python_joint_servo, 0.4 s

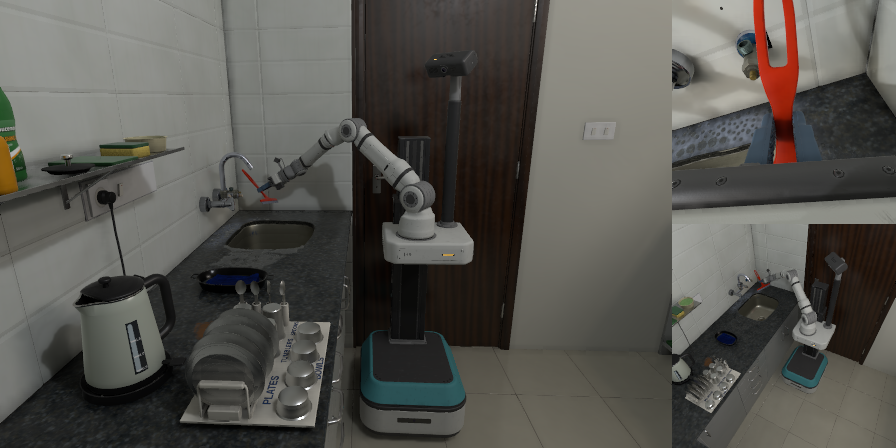R joints 123 46 80 93 30 -98, -285 -725 992, 2 -87 -49, -97 9 -20, 18. Torso joints 468. Base. Camera 1716 -201 1419, -96 -7 -29, -7 100 -2
arm.servo_j([2.154, 0.804, 1.394, 1.615, 0.523, -1.716])
arm.gripper.move(0.018)
torso.move(0.468)
base.move(0.000, 0.000, 0.000)

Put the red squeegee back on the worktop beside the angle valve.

arm.servo_j([2.129, 0.993, 1.203, 1.880, 0.489, -2.125])
arm.gripper.move(0.008)
